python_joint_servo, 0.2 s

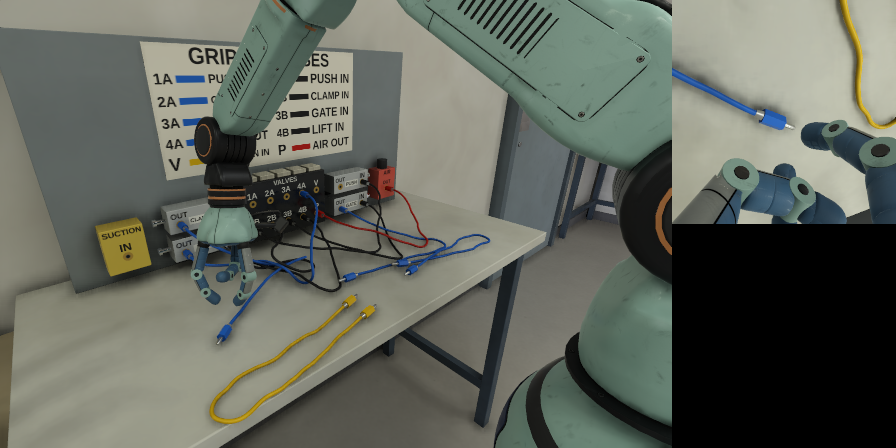R joints -17 40 91 13 49 -126, 468 207 81, -17 17 -97, -67 70 24, 33, tips 0 28 102, 19 11 147, -19 11 147. Torso joints 281. Base. Camera -42 385 413, 72 -58 -37, -63 -78 -1
arm.servo_j([-0.300, 0.691, 1.591, 0.236, 0.862, -2.197])
arm.gripper.move(0.033)
arm.move_thumb(0.000, 0.028, 0.102)
arm.move_index(0.019, 0.011, 0.147)
arm.move_middle(-0.019, 0.011, 0.147)
torso.move(0.281)
base.move(0.000, 0.000, 0.000)

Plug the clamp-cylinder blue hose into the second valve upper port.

arm.servo_j([-0.307, 0.738, 1.562, 0.219, 0.836, -2.176])
arm.move_index(0.020, 0.011, 0.147)
arm.move_middle(-0.020, 0.011, 0.147)
